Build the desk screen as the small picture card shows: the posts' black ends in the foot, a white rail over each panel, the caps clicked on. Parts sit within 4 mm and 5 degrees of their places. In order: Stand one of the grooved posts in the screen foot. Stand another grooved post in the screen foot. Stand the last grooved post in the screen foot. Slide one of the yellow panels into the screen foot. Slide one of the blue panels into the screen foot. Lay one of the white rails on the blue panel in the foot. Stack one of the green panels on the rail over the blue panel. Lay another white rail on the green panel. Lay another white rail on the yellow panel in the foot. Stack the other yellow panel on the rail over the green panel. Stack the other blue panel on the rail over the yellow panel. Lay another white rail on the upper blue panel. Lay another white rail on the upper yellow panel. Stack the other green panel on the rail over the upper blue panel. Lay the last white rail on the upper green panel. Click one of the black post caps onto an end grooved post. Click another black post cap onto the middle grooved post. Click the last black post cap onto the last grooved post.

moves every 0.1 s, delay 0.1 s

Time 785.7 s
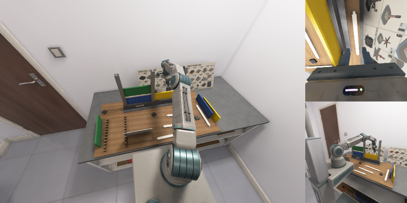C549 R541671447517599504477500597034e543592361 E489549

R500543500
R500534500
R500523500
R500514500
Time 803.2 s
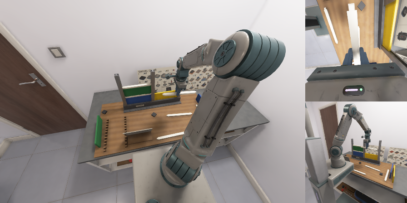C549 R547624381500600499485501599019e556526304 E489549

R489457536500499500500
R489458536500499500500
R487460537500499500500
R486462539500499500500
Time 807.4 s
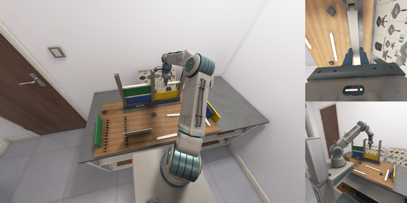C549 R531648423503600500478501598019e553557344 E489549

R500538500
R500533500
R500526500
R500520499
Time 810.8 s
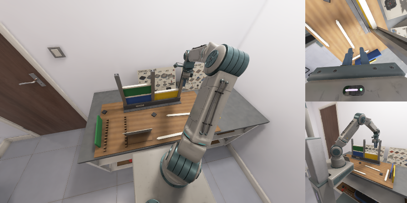C549 R571631404503600498537501593020e567541323 E489549

R551513488501518502500
R552513489501518501500
R553514491501519501500
R551516492500519500500
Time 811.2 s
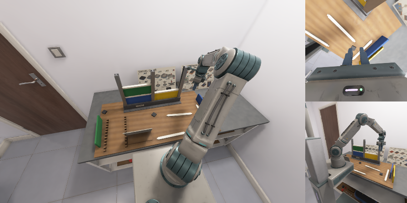C549 R592637399500600499560501580020e575544322 E489549

R550518493500519500500
R548520493500519500500
R547521494501519500500
R545523494501518500500
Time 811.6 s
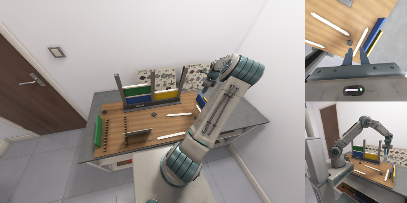C549 R613644397499600499579501561020e583551324 E489549

R544524494500518500500
R541525494500518500500
R537525495500517499500e520525504
R531523496500514499500e517523503
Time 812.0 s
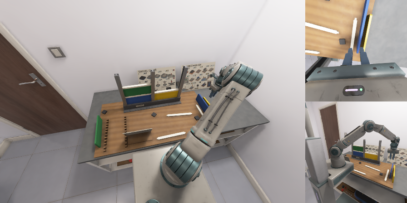C549 R631654395499600499592501538020e592562326 E489549

R524519497500511500500
R515514499501506500500
R507510500501503499500
R502505499
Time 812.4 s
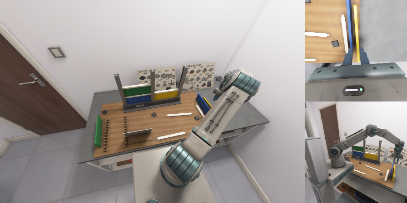C549 R640662394499600500597501526020e595568327 E489549

R500502499
hold
hold
R500504500
R500510500
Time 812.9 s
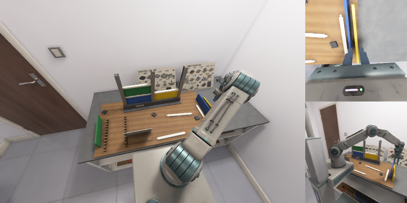C549 R640663394500600500597500525020e596568327 E489549

R500520500
R500528500
R500534500499501501500
R500535500
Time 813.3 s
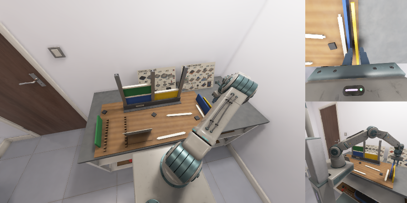C549 R640672394500600500597500525020e597574330 E489549

R500532500
R500527500
R500521501
R499517500
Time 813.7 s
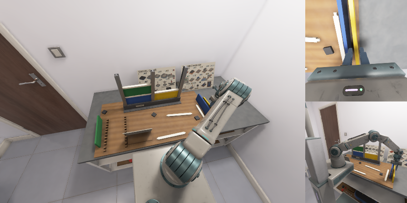C549 R640685394499600499597501525020e599581332 E489549

R499511500
R500506500
R500503500
R500501500
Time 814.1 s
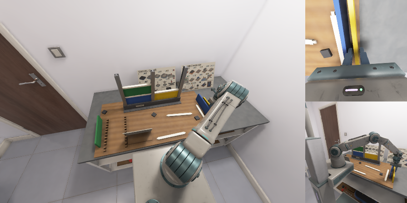C549 R640689394499600499597501525020e599584333 E489549

hold
R500499500500500500480
R500500500
hold
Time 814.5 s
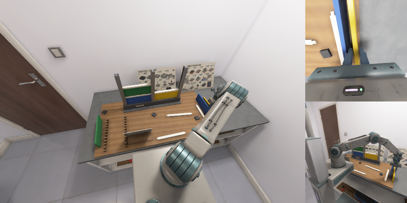C549 R640689394499600499597501525011e599584333 E489549

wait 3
R500496500
R500490500
R500479500
R500469500
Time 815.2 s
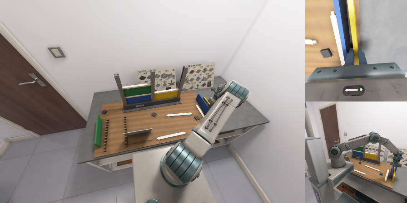C549 R640687394499600499597501525011e599581332 E489549

R500458500
R500452500
R500453500
R499459500
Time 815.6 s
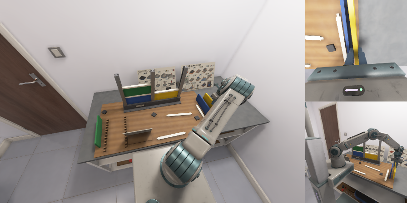C549 R640669394499600499597501524011e596571329 E489549

R497467500500499500500
R493472500499498500500
R484472499499496500500
R475468499498494499500
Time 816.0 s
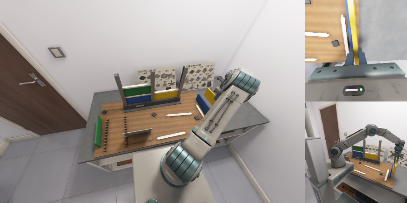C549 R638656394499600499596501526011e593563327 E489549

R465464499497492499500
R460461499497491499500
R456461500497489499500
R455462499497489499500
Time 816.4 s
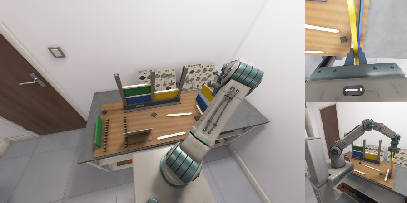C549 R624642393501600495593500537011e582550323 E489549

R453464500497488499500
R453466501498488499500
R451468502498487499500
R449470503499486500500e478482489
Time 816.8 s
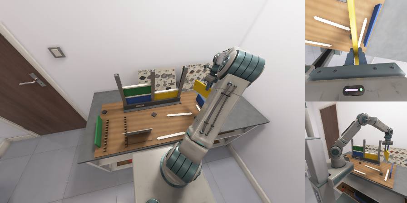C549 R604627393504600493585500553011e571540319 E489549

R448471503499485500500
R449472503500485500500
R449471503500485500500
R449470503501486501500
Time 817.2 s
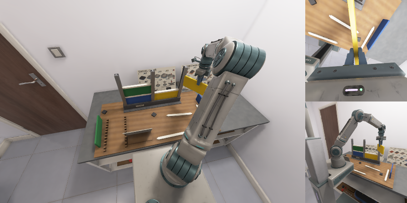C549 R583615394506600493572500570011e562533315 E489549

R450469502501486501500
R451468501500486501500
R450469502500486501500
R449470503501487501500
